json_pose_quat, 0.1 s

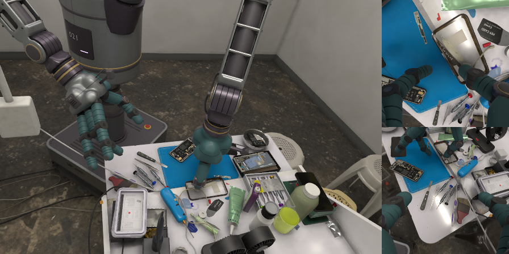R 435 483 161, -14 75 -64, 95 28 13, 149, tips 0 -90 232, 37 164 206, 0 87 234, -37 164 207. L 338 745 30, 0 -1 -100, 97 25 0, 57, tips 0 44 232, 37 -161 209, 0 -41 235, -37 -164 207. Camera 921 880 789, -69 -25 -67, -47 87 16
{"right": {"position": [0.435, 0.483, 0.161], "rotation": [0.300, -0.518, -0.743, -0.298], "gripper": 0.149, "thumb": [0.000, -0.090, 0.232], "index": [0.037, 0.164, 0.206], "middle": [0.000, 0.087, 0.234], "ring": [-0.037, 0.164, 0.207]}, "left": {"position": [0.338, 0.745, 0.030], "rotation": [0.001, 0.613, 0.790, -0.002], "gripper": 0.057, "thumb": [0.000, 0.044, 0.232], "index": [0.037, -0.161, 0.209], "middle": [0.000, -0.041, 0.235], "ring": [-0.037, -0.164, 0.207]}}

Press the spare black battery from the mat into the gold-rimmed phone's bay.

{"right": {"position": [0.435, 0.483, 0.160], "gripper": 0.150, "thumb": [0.000, -0.091, 0.232], "index": [0.037, 0.165, 0.207]}, "left": {"position": [0.339, 0.743, 0.029], "rotation": [-0.003, 0.571, 0.821, -0.005], "gripper": 0.059, "thumb": [0.000, 0.045, 0.232], "index": [0.037, -0.165, 0.205], "middle": [0.000, -0.042, 0.234], "ring": [-0.037, -0.164, 0.206]}}
